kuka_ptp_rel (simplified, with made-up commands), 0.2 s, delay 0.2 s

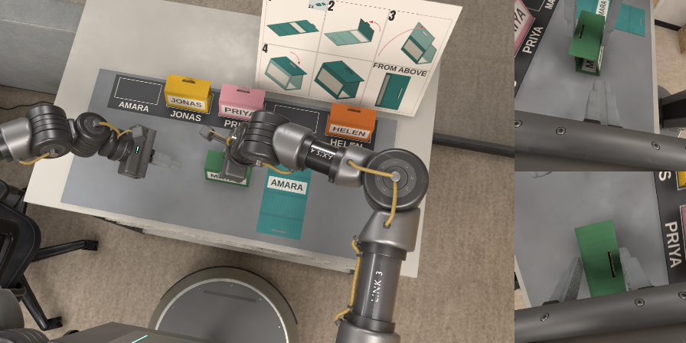R joints 94 9 -104 93 -56 5 -94, 514 27 844, 0 34 -94, 100 -2 -1, 50. L joints 86 50 -103 111 -32 18 -117, 483 141 869, -2 -77 -64, -100 2 1, 0. Torso joints 659. Base. Camera 269 -106 1879, 22 5 -97, 17 -99 -1

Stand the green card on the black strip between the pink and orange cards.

R: PTP_REL {A1 0.60, A2 0.38, A3 0.31, A4 0.47, A5 -0.34, A6 0.43, A7 0.25}
R: GRIP(47.3)
L: PTP_REL {A1 0.49, A2 -0.17, A3 -1.39, A4 0.07, A5 1.18, A6 -0.33, A7 0.23}
SET_torso({t1 2.7})
